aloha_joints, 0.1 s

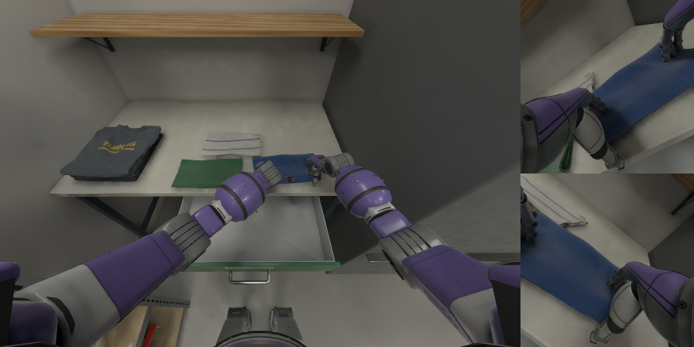R joints 35 23 -28 66 23 -45 13, 556 -226 823, 5 0 -100, 100 8 5, 86, tips 15 -4 124, 21 97 125, 4 97 125, -13 97 122. L joints 40 -1 -50 61 -9 -60 58, 520 -28 821, 5 1 -100, -100 -8 -5, 85, tips 15 3 125, 21 -97 126, 4 -97 125, -13 -97 122. Torso joints 540. Base. Head 0 52. Camera 77 0 1429, 62 0 -78, 0 -100 0
[0.698, -0.021, -0.871, 1.067, -0.161, -1.050, 1.008, 0.89, 0.015, 0.003, 0.125, 0.021, -0.097, 0.126, 0.004, -0.097, 0.125, -0.013, -0.097, 0.122, 0.610, 0.402, -0.490, 1.150, 0.407, -0.781, 0.228, 0.89, 0.015, -0.004, 0.124, 0.021, 0.097, 0.125, 0.004, 0.097, 0.125, -0.013, 0.097, 0.122, 0.540, 0.000, 0.000, 0.000, 0.001, 0.900]

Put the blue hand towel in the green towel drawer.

[0.707, -0.020, -0.880, 1.057, -0.150, -1.046, 1.014, 0.89, 0.015, 0.003, 0.125, 0.021, -0.097, 0.126, 0.003, -0.097, 0.125, -0.013, -0.097, 0.122, 0.613, 0.402, -0.490, 1.150, 0.408, -0.783, 0.227, 0.89, 0.015, -0.004, 0.124, 0.021, 0.097, 0.125, 0.004, 0.097, 0.125, -0.013, 0.097, 0.122, 0.540, 0.000, 0.000, 0.000, 0.001, 0.900]
